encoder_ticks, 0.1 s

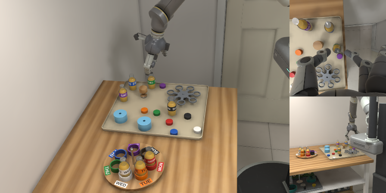R joints 11 44 -16 96 11 31 67, 653 -266 122, 22 -14 -97, -38 -92 4, 42, tips 0 -34 176, 30 125 157, 0 31 178, -30 125 157. Torso joints 882. Camera 649 1055 864, 3 -82 -57, -100 2 -8
2177,2552,1868,3145,2174,2399,2809,42,0,-34,176,30,125,157,0,31,178,-30,125,157,882

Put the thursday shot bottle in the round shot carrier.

2177,2554,1869,3146,2176,2394,2810,41,0,-32,176,30,125,157,0,30,178,-30,124,157,882
